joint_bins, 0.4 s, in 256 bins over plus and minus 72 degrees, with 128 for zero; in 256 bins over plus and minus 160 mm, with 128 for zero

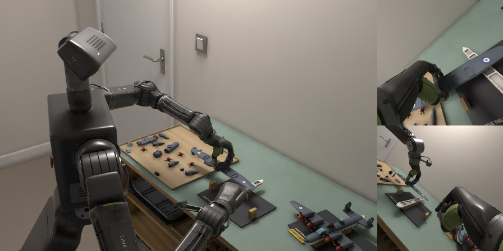R joints 3 51 -19 125 65 -24 -14, 440 -135 158, 45 47 -76, 55 53 65, 0, tips 21 44 80, 18 47 124, 6 44 74, -10 40 66, -22 38 59. L joints 74 41 -89 103 39 -80 88, 536 181 91, -1 1 -100, -94 -33 1, 45, tips 15 -16 124, 23 -77 125, 6 -77 125, -10 -42 56, -22 -41 51. Torso joints 460. Base. Camera -28 -1123 969, 28 85 -45, 95 -31 1

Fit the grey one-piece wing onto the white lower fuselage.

128 128 128 128 128 128 128 0 128 128 128 128 128 128 128 128 128 128 128 128 128 128 128 128 98 127 117 127 113 142 81 128 128 128 128 128 128 128 128 128 128 128 128 128 128 128 128 128 128 128
